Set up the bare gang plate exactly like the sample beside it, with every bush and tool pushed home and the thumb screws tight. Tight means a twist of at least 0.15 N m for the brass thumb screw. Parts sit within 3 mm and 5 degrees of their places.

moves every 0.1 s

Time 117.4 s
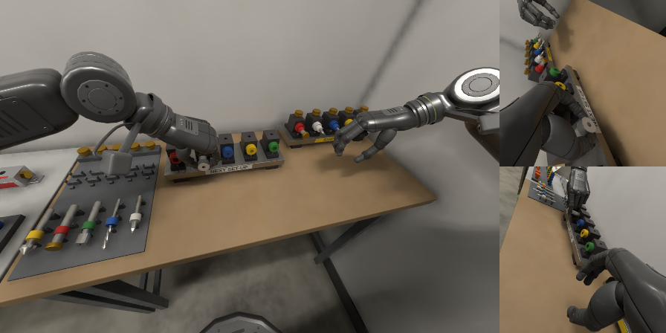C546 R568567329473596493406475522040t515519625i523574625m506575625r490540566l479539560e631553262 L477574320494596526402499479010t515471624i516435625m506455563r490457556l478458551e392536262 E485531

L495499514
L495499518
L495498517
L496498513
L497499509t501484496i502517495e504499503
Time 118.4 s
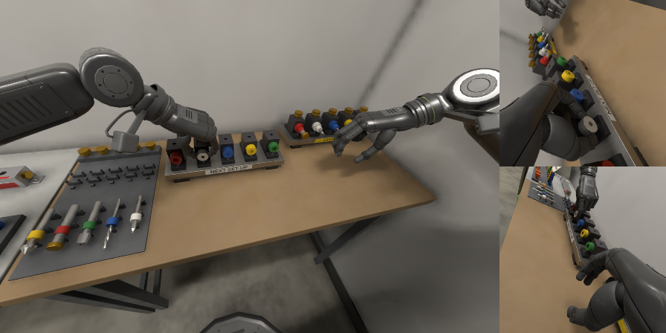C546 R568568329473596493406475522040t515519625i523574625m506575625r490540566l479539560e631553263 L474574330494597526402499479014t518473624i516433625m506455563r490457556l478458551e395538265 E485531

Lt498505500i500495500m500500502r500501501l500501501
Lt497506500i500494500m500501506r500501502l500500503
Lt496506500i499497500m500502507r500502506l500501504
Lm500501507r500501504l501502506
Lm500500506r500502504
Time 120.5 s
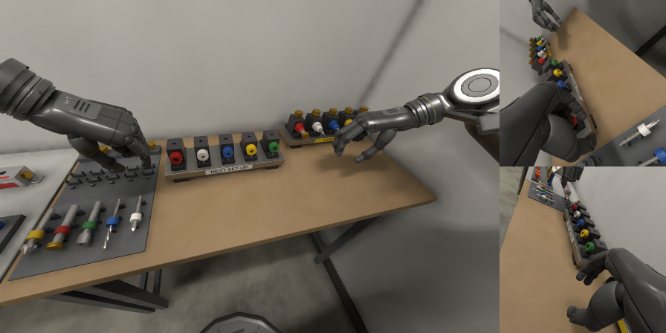C546 R568567329473596493406475522040t515519625i523574625m506575625r490540566l479539560e631553263 L445562303497599512403500478015t515474624i515432625m506456574r490460566l479461559e375538240 E485531

L460500466492500498500e484507465
L463505469493499498500e486509465
L466513472494499499500
L475522479495500500500
L485529487497500500500
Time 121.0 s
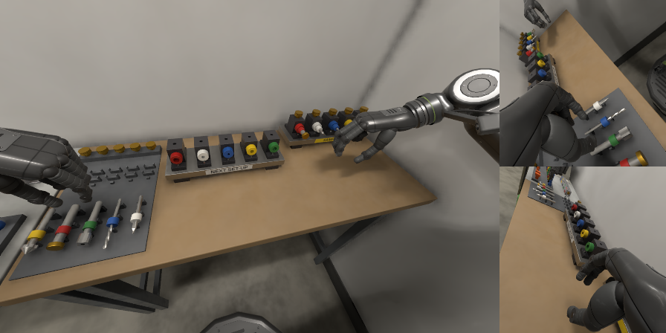C546 R568567329473596493406475522040t515519625i523574625m506575625r490540566l479539560e631553263 L427567288500600501403500477015t515475624i515432625m506456574r490460566l479461559e368544222 E485531

L493528494
L497523497
L499512498
hold
L500499499
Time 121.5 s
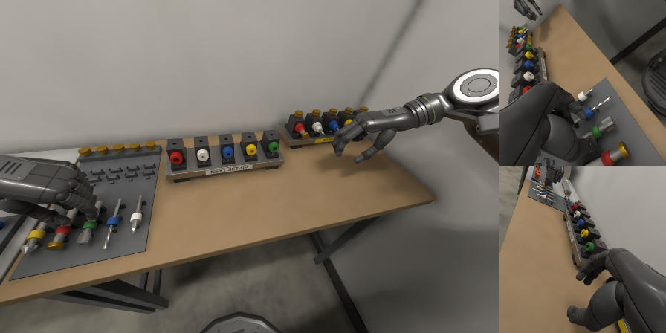C546 R568567329473596493406475522040t515519625i523574625m506575625r490540566l479539560e631553263 L425577286500600500403500477015t515475624i515432625m506456574r490460566l479461559e367548218 E485531

hold
L500501499
L499508499500499500500
L499516499500498500500
L499519499
L499516499
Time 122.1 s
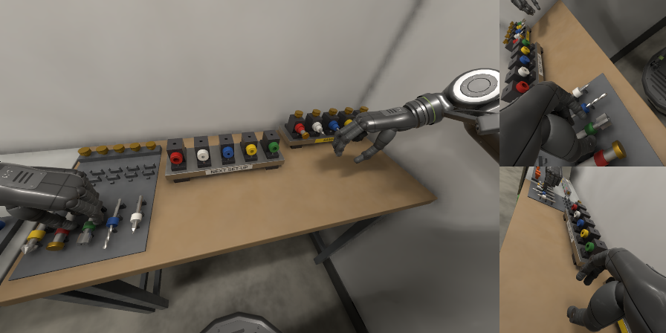C546 R568567329473596493406475522040t515519625i523574625m506575625r490540566l479539560e631553263 L425583286500600500403500475015t515475624i515432625m506456574r490460566l479461559e366550216 E485531

L500510499
hold
hold
Lt500497500i500501500
Lt500494500i500503500
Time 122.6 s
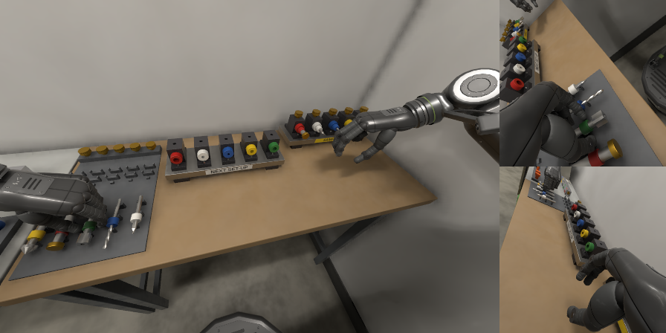C546 R568567329473596493406475522040t515519625i523574625m506575625r490540566l479539560e631553263 L425586286500600500403500475015t515474624i515432625m506456574r490460566l479461559e366551216 E485531

hold
Lt500495500i500504500
Lt500496500i500504500
Lt499500500
Lt500501500i500504501
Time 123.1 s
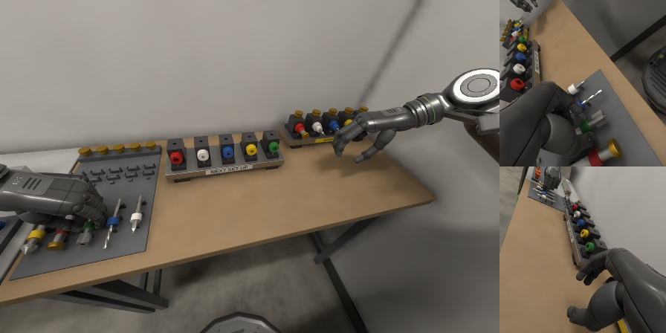C546 R568567329473596493406475522040t515519625i523574625m506575625r490540566l479539560e631553263 L425586286500600500403500475007t515469625i515437625m506456574r490460566l479461559e366550216 E485531

Lt500498499i500501500
Lt501490498i501507498m500500499r500500499l500500499
Lt501483495i502513495m500500497r500500497l501500497
Lt502480493i503517493
Lm500500497r500500497
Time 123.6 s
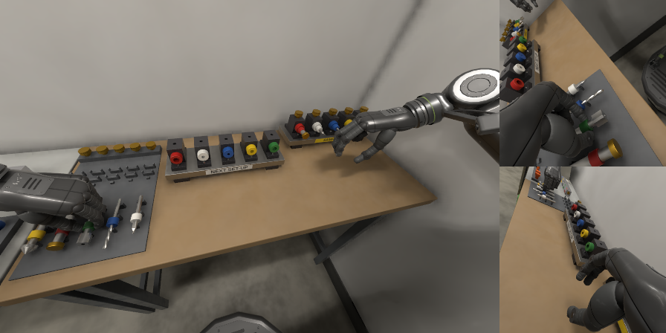C546 R568567329473596493406475522040t515519625i523574625m506575625r490540566l479539560e631553263 L425586286500600500403500475004t515467624i516439625m506456572r490460564l479461557e366550216 E485531

Li503517494m500500497r500500497l501499497
Lm500500497
Lm500500497r500500497
L500497499t501482494m500500497r500500497l500500498
L500490499
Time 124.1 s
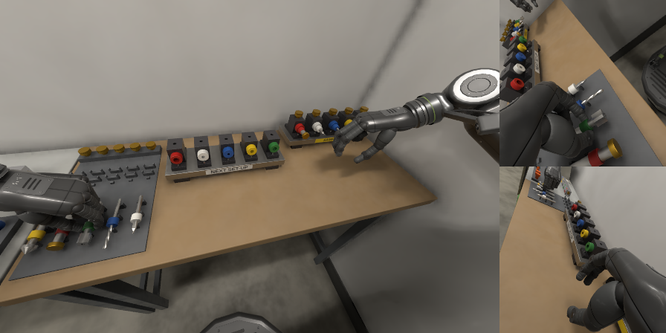C546 R568567329473596493406475522040t515519625i523574625m506575625r490540566l479539560e631553263 L425586286500600500403500475004t516466624i516438625m506456568r490460560l479460554e366550216 E485531

L503482500m500500497r500499497l500500498e501492505
L516479505
L530480510m500500497l500499499
L541484513
L546487514m500499498r499499499l500499499
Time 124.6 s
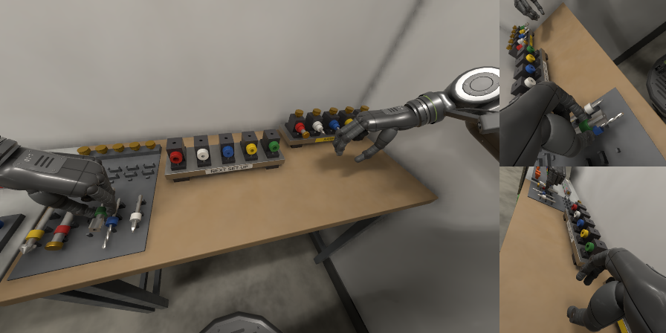C546 R568567329473596493406475522040t515519625i523574625m506575625r490540566l479539560e631553263 L436576290500600500403500475004t515466624i516438625m507456564r491459557l479459552e369546226 E485531

L549488515e516485540
L549490515
L549492515t502482494r500498499l500499500
L549495515
L549497516e528489538
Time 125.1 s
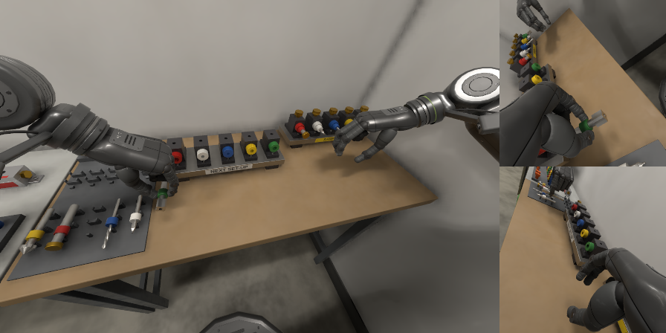C546 R568567329473596493406475522040t515519625i523574625m506575625r490540566l479539560e631553263 L463572299499600500403499475004t515466624i516438625m507455563r490457556l478458551e380539248 E485531

L549499516501499500500e531487536
L548499515502499500500e533490534
L549500515e536492533
L549499516e539492531
L549499515502500500500e540493528
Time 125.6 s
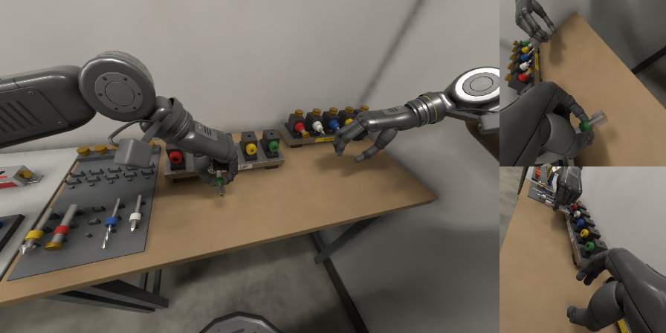C546 R568567329473596493406475522040t515519625i523574625m506575625r490540566l479539560e631553262 L490572308499600501403499474004t515466624i516438625m507455563r490457556l478458551e399533267 E485531

L549499515e543494526
L549499515e545494523
L548499516e546497520
L547499515502500499500e546498517
L539499515
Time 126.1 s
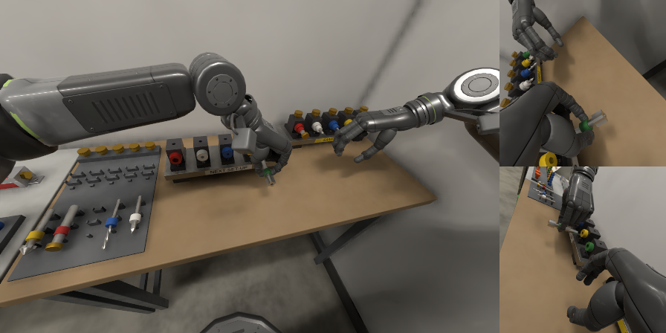C546 R567567329473596493406475522040t515519625i523574625m506575625r490540566l479539560e631553263 L517573317499600502403499475004t515466624i516438625m507455563r490457556l478458551e423531279 E485531

L529499515
L516499515
L506499514
L500498508
L498498502
